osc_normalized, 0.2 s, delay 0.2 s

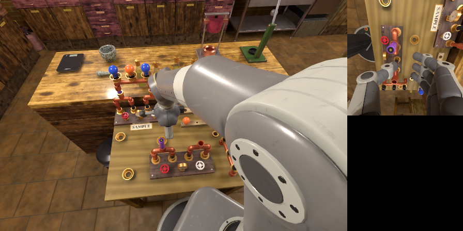R 291 407 308, 5 2 -100, 79 62 5, 36, tips 0 -30 176, 30 27 178, 0 29 178, -30 27 178. Base. Head 32 55. Camera 1 195 922, 48 30 -82, 53 -85 0

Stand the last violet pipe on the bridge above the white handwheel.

[0.281, -0.012, -0.116, 0.013, 0.004, 0.001, 0.53, 0.000, 0.000, 0.000, 0.000, 0.000, 0.000, 0.000, 0.000, 0.000, 0.000, 0.000, 0.000, 0.000, 0.000, 0.000, 0.000, 0.000]
